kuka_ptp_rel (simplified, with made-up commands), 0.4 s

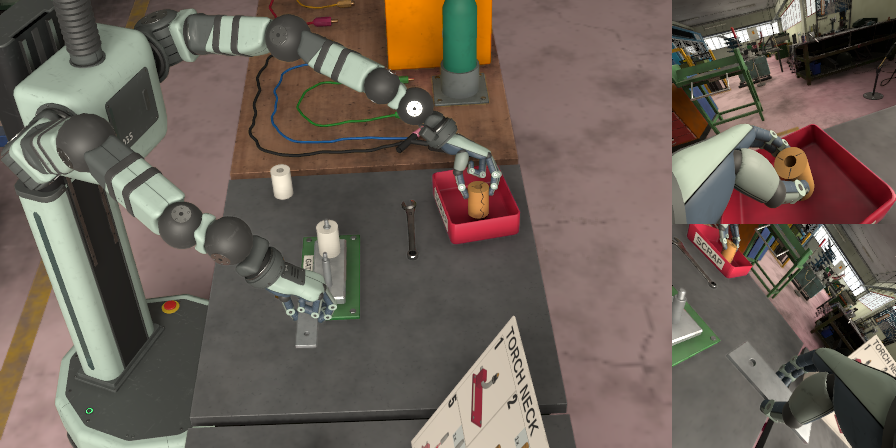R joints 130 20 -8 58 -26 -39 -24, 663 -327 139, 0 1 -100, 91 41 1, 26, tips 14 19 104, 20 58 106, 6 58 105, -8 36 47. L joints 103 6 36 37 23 -13 14, 786 144 58, 30 -48 -82, -84 -54 0, 33, tips 13 -14 104, 20 -60 105, 5 -60 105, -9 -36 47. Torso joints 640. Base. Camera 1237 -1260 1247, -36 67 -65, 91 41 -8

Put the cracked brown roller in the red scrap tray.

R: GRIP(11.7)
L: PTP_REL {A1 -0.43, A2 0.06, A3 -0.04, A4 -0.08, A5 -0.28, A6 0.26, A7 -0.01}
L: GRIP(17.8)
